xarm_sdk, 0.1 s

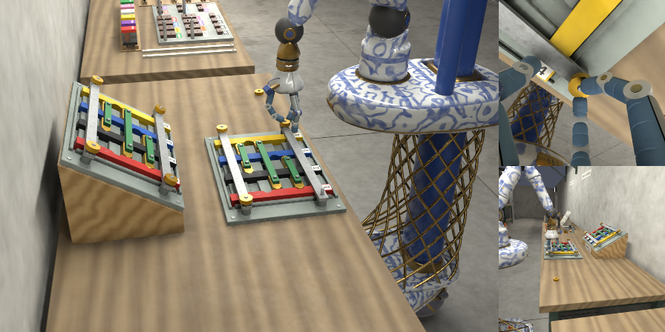R 377 106 59, 2 2 -100, 24 -97 -1, 41, tips 0 -57 147, 9 2 138, -18 8 145. Base. Camera 740 1559 784, -15 -85 -51, -98 18 0
arm.set_servo_cartesian([377.0, 106.5, 58.6, -179.4, -1.4, 14.0])
arm.set_gripper_position(245)
arm.move_thumb(0.0, -56.7, 146.9)
arm.move_index(9.4, 1.8, 138.3)
arm.move_middle(-17.7, 7.5, 145.5)
base.move(0.0, 0.0, 0.0)

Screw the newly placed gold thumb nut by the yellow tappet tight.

arm.set_servo_cartesian([373.9, 109.1, 45.9, -178.9, -0.4, -2.0])
arm.set_gripper_position(155)
arm.move_index(9.2, 5.3, 143.7)
arm.move_middle(-9.7, 5.3, 143.5)
base.move(-0.1, 0.0, 0.0)
